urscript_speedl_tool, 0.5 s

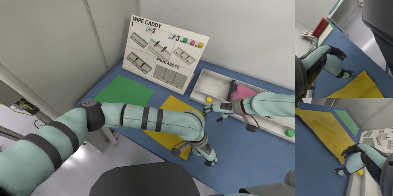R 300 535 267, 0 100 0, -87 0 50, 46, tips 13 10 105, 20 68 106, 5 68 105. L 202 532 95, 0 100 0, -87 0 50, 46, tips 13 -10 104, 20 -68 105, 5 -69 106. Base. Camera 577, 1 82 57, 100 -1 0

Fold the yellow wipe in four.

speedl(in_tool([-0.015, 0.144, -0.090, 0.00, 0.01, 0.09]), a=5) # right
rq_move(111) # right
set_thumb([0.000, 0.000, 0.000]) # right
set_index([0.000, 0.000, 0.000]) # right
set_middle([0.000, 0.000, 0.000]) # right
speedl(in_tool([-0.015, 0.165, -0.086, 0.00, 0.01, 0.10]), a=5) # left
rq_move(109) # left
set_thumb([0.000, 0.000, 0.000]) # left
set_index([0.000, 0.000, 0.000]) # left
set_middle([0.000, 0.000, 0.000]) # left
set_base([0.000, 0.000, 0.000])
